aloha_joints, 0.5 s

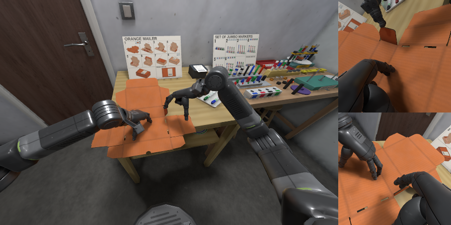R joints 62 38 -32 106 75 -87 13, 508 -138 895, -15 21 -97, 78 63 1, 96, tips 15 -12 123, 24 105 124, 6 107 125, -10 40 66, -22 39 60. L joints 79 34 -74 111 54 -69 36, 499 26 816, 2 -1 -100, -76 65 -2, 96, tips 15 12 123, 24 -106 124, 6 -108 125, -10 -40 67, -22 -39 60. Torso joints 182. Base. Head -12 36. Camera 157 -19 1266, 68 -17 -71, -21 -98 3
[1.378, 0.586, -1.286, 1.942, 0.939, -1.199, 0.624, 1.00, 0.015, 0.012, 0.123, 0.024, -0.106, 0.124, 0.006, -0.108, 0.125, -0.010, -0.040, 0.067, -0.022, -0.039, 0.060, 1.082, 0.669, -0.555, 1.849, 1.303, -1.512, 0.229, 1.00, 0.015, -0.012, 0.123, 0.024, 0.105, 0.124, 0.006, 0.107, 0.125, -0.010, 0.040, 0.066, -0.022, 0.039, 0.060, 0.182, 0.000, 0.000, 0.000, -0.213, 0.637]

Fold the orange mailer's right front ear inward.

[1.379, 0.572, -1.301, 1.909, 0.967, -1.224, 0.614, 0.92, 0.015, 0.012, 0.123, 0.024, -0.106, 0.124, 0.005, -0.100, 0.127, -0.010, -0.040, 0.066, -0.021, -0.039, 0.060, 0.875, 0.810, -0.375, 1.948, 1.424, -1.299, -0.074, 1.00, 0.015, -0.012, 0.123, 0.024, 0.106, 0.125, 0.006, 0.107, 0.126, -0.010, 0.040, 0.066, -0.021, 0.039, 0.060, 0.181, 0.000, 0.000, 0.000, -0.211, 0.637]
